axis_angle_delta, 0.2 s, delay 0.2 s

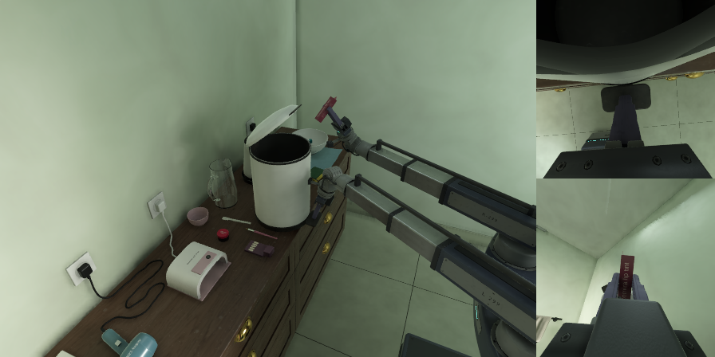R 762 -374 464, 37 44 82, 76 -65 0, 22. L 746 -213 41, 28 -1 -96, -1 -100 0, 0. Camera 362 858 1020, 40 -72 -57, -89 -46 -5

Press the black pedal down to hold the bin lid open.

right position: 0.1 0.0 -1.1; gripper: 1.9
left position: 0.0 0.0 -1.1; rotation: 0.32 0.94 0.08 0.3
